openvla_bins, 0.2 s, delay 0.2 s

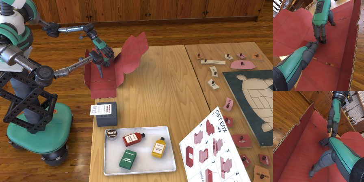R -230 -141 1782, 16 72 67, 7 -69 72, 96, tips 15 -16 120, 21 106 124, 3 108 125, -13 107 121, -28 103 103. L -264 -254 1893, 0 75 66, -80 -39 45, 30, tips 55 -104 74, 27 -143 97, 5 -154 102, -18 -144 98, -40 -123 85. Base. Camera 1892, -1 -75 -66

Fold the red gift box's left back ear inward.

128 128 128 128 128 128 255 128 128 128 128 128 128 129 127 128 128 128 128 128 128 128 118 105 139 116 116 128 79 128 128 128 128 128 128 128 129 130 128 128 128 128 128 128 128 128 128
